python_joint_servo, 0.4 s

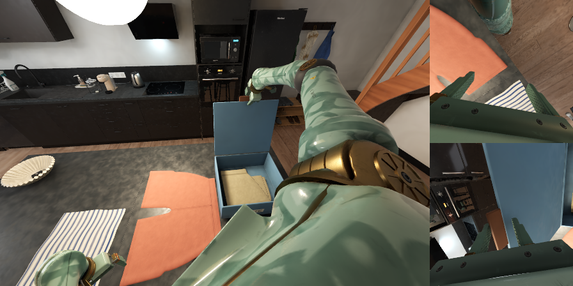R joints -66 115 28 47 125 -37 -64, 491 -760 532, 48 -40 -78, -61 48 -63, 45. L joints 8 2 -15 88 44 -117 55, 374 172 224, 0 0 -100, 0 100 0, 110. Torso joints 768. Base. Head -45 42. Camera 69 -59 903, 53 -52 -67, -71 -71 0
right.servo_j([-1.145, 2.012, 0.480, 0.821, 2.181, -0.646, -1.124])
right.gripper.move(0.045)
left.servo_j([0.147, 0.040, -0.269, 1.530, 0.764, -2.044, 0.953])
left.gripper.move(0.110)
torso.move(0.768)
base.move(0.000, 0.000, 0.000)
head.move(-0.783, 0.734)

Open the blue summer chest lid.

right.servo_j([-1.176, 2.130, 0.232, 0.713, 2.632, -0.583, -1.365])
left.servo_j([0.147, 0.041, -0.270, 1.528, 0.763, -2.041, 0.953])
